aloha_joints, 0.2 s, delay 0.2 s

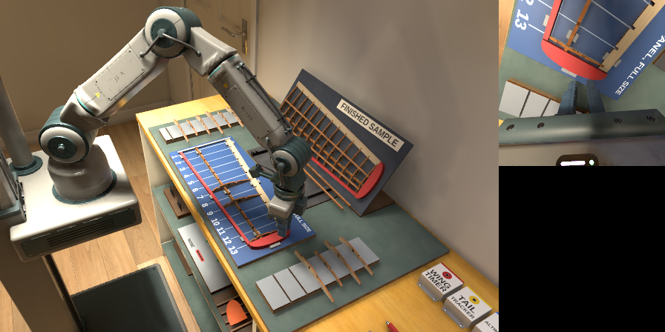R joints 25 43 -26 95 24 48 -6, 463 -373 76, 1 0 -100, 82 57 1, 15. Torso joints 540. Base. Camera 66 -926 801, 37 69 -62, 89 -46 2
[0.431, 0.745, -0.456, 1.652, 0.420, 0.841, -0.097, 0.13, 0.540, 0.000, 0.000, 0.000]

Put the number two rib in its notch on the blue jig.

[0.520, 0.917, -0.555, 1.352, 0.517, 1.010, 0.275, 0.13, 0.540, 0.000, 0.000, 0.000]
